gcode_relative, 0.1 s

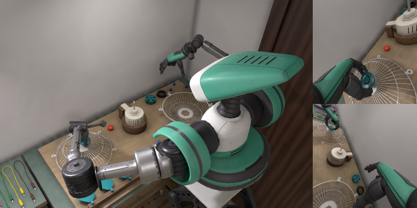R 528 -242 277, 1 1 -100, 77 64 1, 96, tips 15 -12 123, 24 105 124, 6 106 125, -10 40 66, -22 39 60. L 539 292 112, 0 0 -100, -93 37 0, 46, tips 15 -16 125, 24 -76 126, 6 -77 125, -10 -43 56, -22 -41 51. Base. Camera -349 637 1159, 56 -49 -67, -64 -77 4

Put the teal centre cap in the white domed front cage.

T2 G91 G1 X0.3 Y2.5 Z-3.0 A0.5 B-0.1 C0.4 S31.3
